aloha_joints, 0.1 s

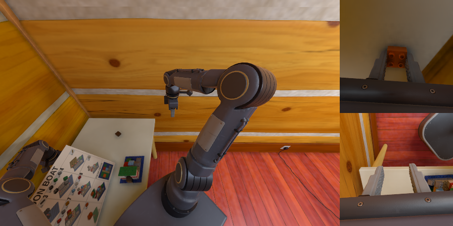R joints 40 3 22 104 -22 68 -61, 362 -379 1034, 0 0 -100, -78 63 0, 43. L joints 9 78 5 34 -27 67 -17, 675 266 760, 0 0 -100, 33 94 0, 30. Torso joints 511. Base. Camera 32 -54 1524, 50 -46 -73, -68 -74 0
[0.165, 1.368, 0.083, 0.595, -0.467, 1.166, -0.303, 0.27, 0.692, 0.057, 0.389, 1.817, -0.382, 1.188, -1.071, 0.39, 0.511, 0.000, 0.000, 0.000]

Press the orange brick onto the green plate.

[0.156, 1.348, 0.083, 0.608, -0.465, 1.176, -0.298, 0.00, 0.692, 0.057, 0.389, 1.818, -0.381, 1.188, -1.071, 0.39, 0.511, 0.000, 0.000, 0.000]
